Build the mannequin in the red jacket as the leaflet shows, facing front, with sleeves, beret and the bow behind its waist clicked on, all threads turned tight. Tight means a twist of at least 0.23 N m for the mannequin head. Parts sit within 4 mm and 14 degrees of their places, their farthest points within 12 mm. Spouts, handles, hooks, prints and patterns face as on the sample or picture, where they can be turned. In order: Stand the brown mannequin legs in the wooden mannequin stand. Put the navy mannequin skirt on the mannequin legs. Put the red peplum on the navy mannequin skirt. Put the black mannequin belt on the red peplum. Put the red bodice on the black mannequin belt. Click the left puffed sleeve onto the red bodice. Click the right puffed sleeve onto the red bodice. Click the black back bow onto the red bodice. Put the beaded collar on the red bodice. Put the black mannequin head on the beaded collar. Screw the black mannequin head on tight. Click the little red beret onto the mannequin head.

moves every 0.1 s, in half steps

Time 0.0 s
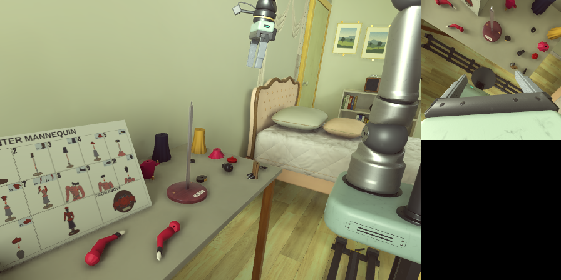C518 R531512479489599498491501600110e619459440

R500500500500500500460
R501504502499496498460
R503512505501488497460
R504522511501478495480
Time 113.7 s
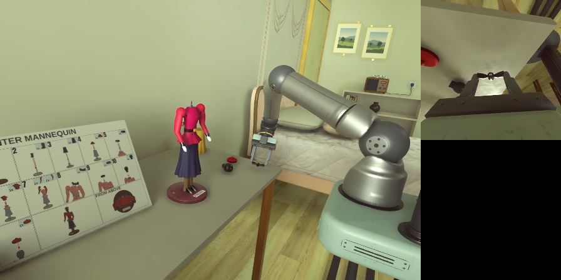C518 R559620548477585453593506465057e560519499

R474496466537492496500
R474496466537492496500
R472496467534492495500
R472496467534492495500
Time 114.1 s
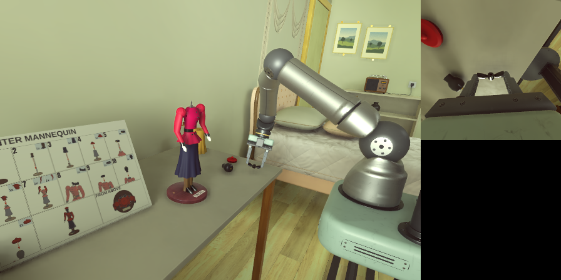C518 R552620540483596479596511475057e552507482

R472496467536492494500
R471498466537492496500
R471500466535490497500
R472500467534492495500
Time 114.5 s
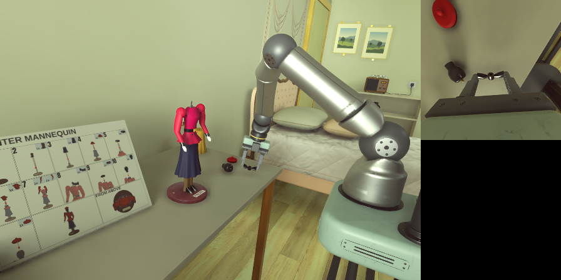C518 R546619532487599505598514485057e548498465

R471500468534492495500
R471500468535492497500
R473500469535492497500
R475502468534492495500e499484453
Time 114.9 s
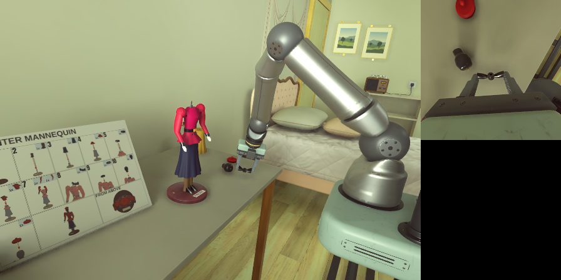C518 R541619526488596526599514493057e548491453

R478504469531494494500e466518423
R477506467531494494500e432558375
R472504467534492495500
R469500469537492496500
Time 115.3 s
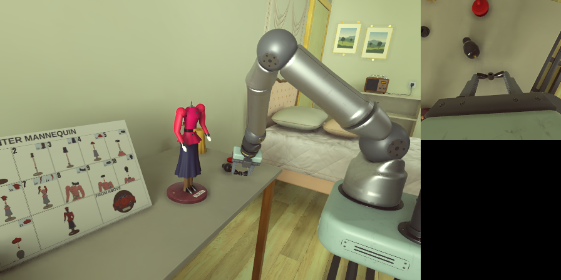C518 R535620518491586550600509503057e536502428

R468502467537492497500
R469502465537492497500
R469502465535492497500
R472502467532492496500
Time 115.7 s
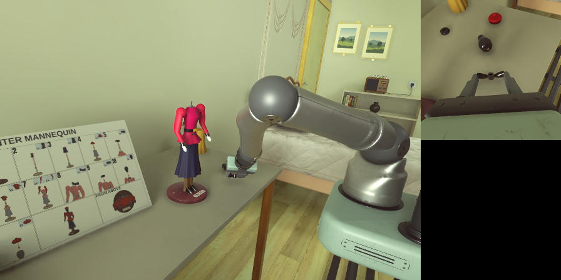C518 R528621510489569571599505511057e532528394

R473504469532492496500
R479510475524494498500
R489518485513496499500
R497516495506498499500
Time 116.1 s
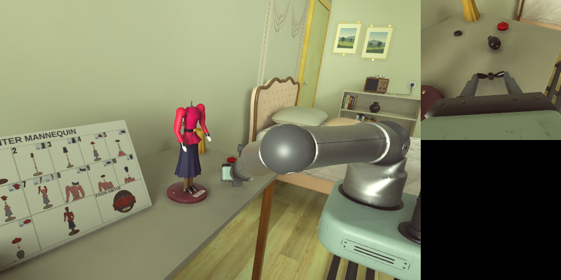C518 R524623505487556582599501516057e538548377

hold
hold
hold
hold
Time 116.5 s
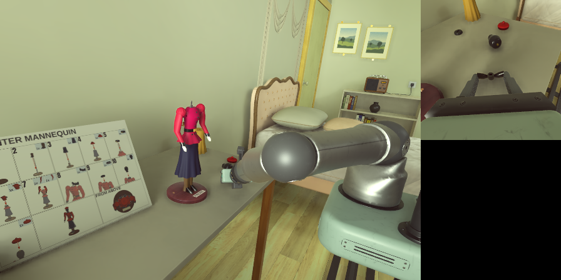C518 R524623505487555582599500516057e538549376

R500508500
R497514499
R497510499
hold
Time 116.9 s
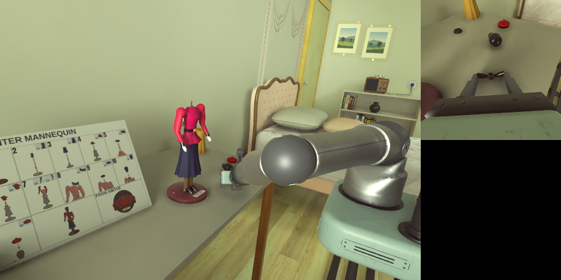C518 R524625505487555582599500516057e538551376

hold
R500502500499500498516
hold
hold
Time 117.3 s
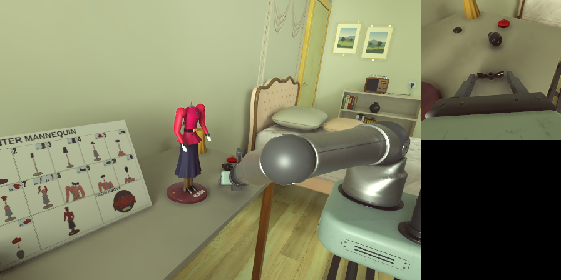C518 R524625505487555582599500516073e538551377

hold
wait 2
R504488482
R505476465498500501500
R507472464488500500500
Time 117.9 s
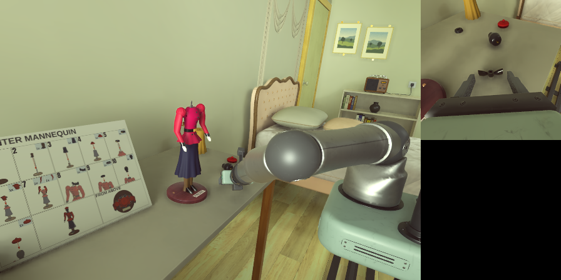C518 R524624502487556582599500516073e540547374

R505476476477500497500
R502486492470502496500
R500496504465502495500
R498500513462500494500
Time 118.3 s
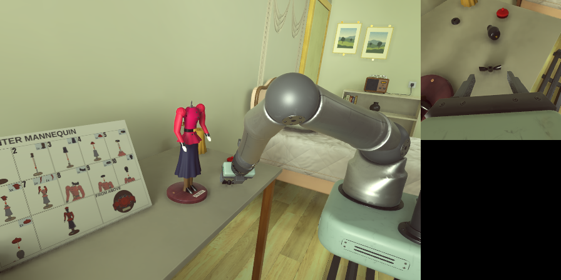C518 R525620498489569571599500515073e538519389

R499498514462500494500
R500498512468500495500
R499498510472500495500
R497498506475500496500
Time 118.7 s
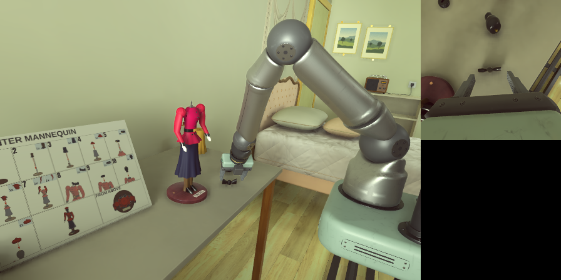C518 R525620501493587549599500515073e543492425

R499496510476502498500e570438658
R499496507476502498500e570458642
R498496508473500497500e569474627
R499496507470500496500
